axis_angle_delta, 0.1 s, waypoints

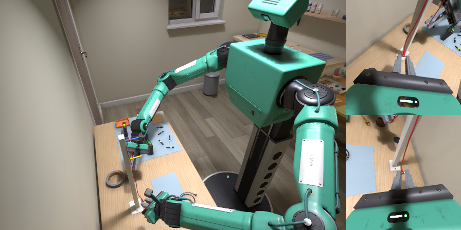R 683 -48 943, 38 69 -62, 89 -8 46, 12. L 671 155 951, 38 -68 -63, -87 -50 2, 12. Camera 707 601 1734, -27 -75 -60, -94 35 -1

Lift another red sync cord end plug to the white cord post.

right position: 0.0 1.3 -0.3; rotation: -0.63 0.70 -0.34 0.1; gripper: 0.0
left position: 0.0 -1.2 -0.3; rotation: 0.79 -0.44 0.42 0.1; gripper: 0.0
